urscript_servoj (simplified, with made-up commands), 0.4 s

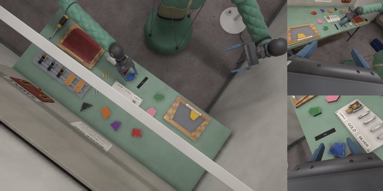R joints 96 73 -106 127 -111 38 23, 698 -278 52, 54 46 -71, 65 -76 0, 72. L joints 37 45 2 130 -78 91 -6, 589 262 295, 26 -80 -54, -93 -35 7, 110. Torso joints 548. Base. Camera 908 -179 1259, -8 0 -100, -12 99 1
right: servoj([1.6778, 1.2764, -1.8535, 2.2200, -1.9459, 0.6562, 0.4003])
right: rq_move(89)
left: servoj([0.6450, 0.7790, 0.0353, 2.2650, -1.3662, 1.5896, -0.0981])
left: rq_move(0)
set_torso([0.548])
set_base([0.000, 0.000, 0.0000])

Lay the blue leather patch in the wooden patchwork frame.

right: servoj([1.6311, 1.2566, -1.8141, 2.2913, -2.2780, 0.8319, 0.8985])
left: servoj([0.6367, 0.7782, 0.0374, 2.2669, -1.3691, 1.5880, -0.1025])
set_torso([0.551])
